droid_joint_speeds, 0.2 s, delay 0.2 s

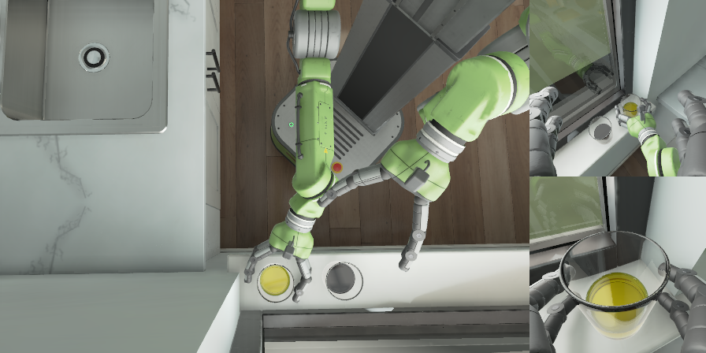R joints -44 -13 65 42 135 40 -61, 595 182 56, 83 35 -43, 38 -92 0, 96, tips 19 -56 146, 18 55 147, -18 55 147, -18 -56 146. L joints -17 -43 88 123 100 144 -149, 414 193 370, 84 13 -52, 9 -99 -10, 126, tips 18 74 147, 18 -74 147, -18 -74 147, -18 74 147. Torso joints 754. Camera 527 82 1016, -9 -8 -99, -70 72 1

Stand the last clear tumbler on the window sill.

[-0.11, -0.56, 0.36, 0.38, -0.06, 0.24, -0.09, 0.24, 0.000, 0.000, 0.000, 0.000, 0.000, 0.000, 0.000, 0.000, 0.000, 0.000, 0.000, 0.000, 0.00, 0.00, 0.00, 0.00, 0.00, 0.00, 0.00, 0.00, 0.000, 0.000, 0.000, 0.000, 0.000, 0.000, 0.000, 0.000, 0.000, 0.000, 0.000, 0.000, 0.000]
